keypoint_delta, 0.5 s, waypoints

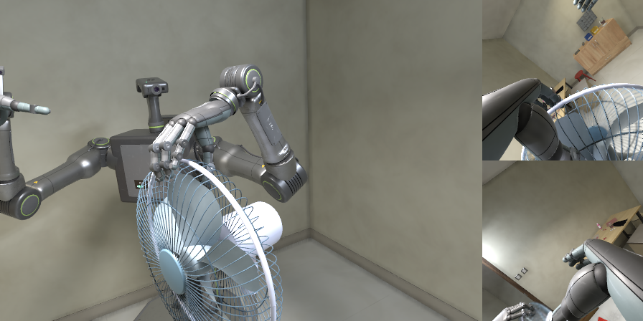R -500 54 727, 93 16 -32, -32 -4 -95, 114, tips 18 -13 147, 25 124 148, 5 125 149, -15 125 145, -33 123 122. L -126 192 626, -12 92 -36, 77 32 55, 85, tips 17 -5 148, 24 -105 149, 4 -113 150, -15 -104 145, -33 -106 130. Camera 1460, -2 26 97, 100 7 0

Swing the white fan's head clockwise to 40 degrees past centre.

R501501500500499500500499500 L500501537470496479466505558t501496500i501508500m500500500r500499500l500500500
